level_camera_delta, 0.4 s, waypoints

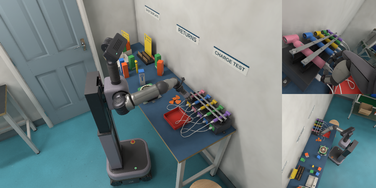R 294 1146 1122, 34 93 15, 54 -6 -84, 12, tips 13 21 91, 14 55 92, 6 37 55, -9 35 49. Base. Camera 1260, -6 69 73, 100 9 0

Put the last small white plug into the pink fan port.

R468457486514506486502t502499500i500503499m500500506r500498506 B500500500
